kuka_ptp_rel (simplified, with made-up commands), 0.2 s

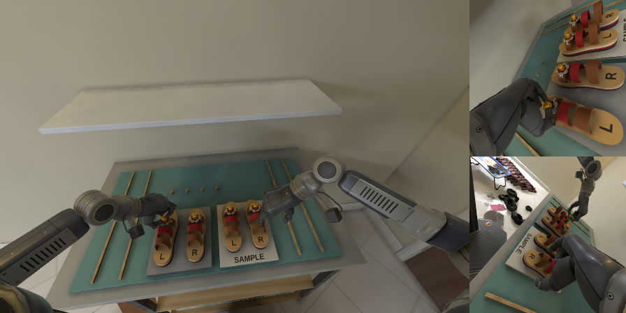R joints 51 71 -90 99 101 -71 -57, 399 -100 139, 0 0 -100, -17 99 0, 43, tips 15 7 125, 15 87 125, 7 43 74, -10 40 66, -22 39 59. L joints 88 68 -105 111 70 -48 -11, 413 260 86, -1 1 -100, -81 58 1, 3, tips 18 -33 106, 18 -60 108, 7 -43 73, -10 -40 65, -21 -39 58. Torso joints 602. Base. Camera 116 5 669, 73 4 -68, 5 -100 0

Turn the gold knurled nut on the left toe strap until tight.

R: GRIP(42.7)
L: PTP_REL {A1 -4.26, A2 1.73, A3 2.69, A4 -7.39, A5 18.31, A6 -5.16, A7 -27.16}
L: GRIP(0.0)
L: SET_index({index_x -0.3, index_y 1.2, index_z -0.1})
L: SET_middle({middle_x 0.1, middle_y -0.1, middle_z -1.8})
L: SET_ring({ring_x 0.0, ring_y -0.5, ring_z -1.3})
L: SET_little({little_x 0.8, little_y -0.1, little_z -1.3})
